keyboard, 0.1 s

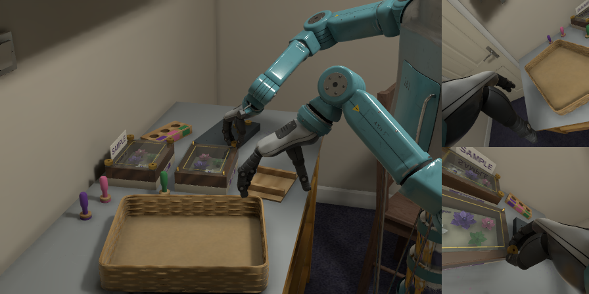R 40 685 1513, 0 100 0, -63 0 78, 16, tips 14 33 124, 24 63 125, 6 64 125. L 99 491 885, 0 100 0, 100 0 8, 96, tips 15 12 123, 21 -106 124, 4 -106 125. Base. Camera 1547, 0 42 91, 100 1 0

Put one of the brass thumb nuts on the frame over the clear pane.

R> a1 e12 x15
